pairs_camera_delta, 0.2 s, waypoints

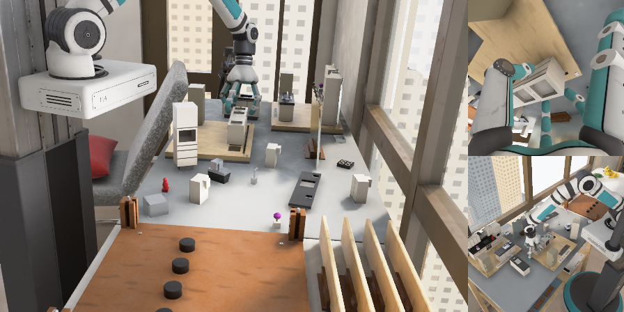R 24 -156 1588, -5 99 12, 100 6 -7, 69, tips 0 -43 147, 111 -36 131, 25 34 147, -25 35 147, -112 -36 129. Base. Camera 518, 4 -93 -37

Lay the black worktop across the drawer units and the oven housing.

position x=+5 y=-17 z=-16 rotation rx=+0.7 ry=+0.7 rz=+0.3 thumb thumb_x=+0 thumb_y=+0 thumb_z=+0 index index_x=+2 index_y=-1 index_z=-2 middle middle_x=+0 middle_y=+0 middle_z=+0 ring ring_x=-1 ring_y=+1 ring_z=+0 little little_x=+0 little_y=+0 little_z=+0 | base forward=+0 left=+0 turn_left=+0.0
